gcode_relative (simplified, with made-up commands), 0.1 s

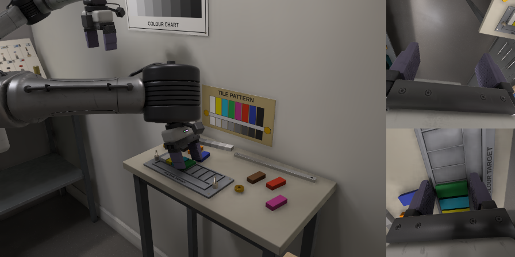R 461 -372 33, -1 -35 -94, -100 0 1, 60. L 449 -11 331, 0 0 -100, 0 -100 0, 94. Base. Camera -92 -922 464, 67 63 -39, 68 -73 -3

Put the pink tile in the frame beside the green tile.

T1 G91 G1 X-0.3 Y-0.4 Z6.5 A0.0 B0.0 C0.0 S65.5
